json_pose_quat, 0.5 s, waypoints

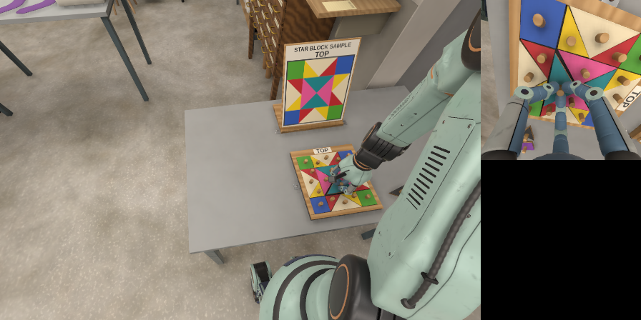R 282 -182 46, 0 0 -100, 97 -23 0, 7, tips 0 -12 146, 9 5 146, -11 6 145. Base. Head -8 60. Camera 38 201 722, 49 -7 -87, -14 -99 0
{"arm": {"position": [0.282, -0.182, 0.046], "rotation": [0.002, -0.784, -0.620, 0.001], "gripper": 0.007, "thumb": [0.000, -0.012, 0.146], "index": [0.009, 0.005, 0.146], "middle": [-0.011, 0.006, 0.145]}, "base": [0.000, 0.000, 0.000], "head": [-0.141, 1.048]}

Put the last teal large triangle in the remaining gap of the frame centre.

{"arm": {"position": [0.283, -0.179, 0.037], "rotation": [0.001, -0.791, -0.611, 0.001], "gripper": 0.000, "thumb": [0.000, -0.002, 0.141], "index": [-0.004, -0.002, 0.139], "middle": [0.001, -0.001, 0.139]}}
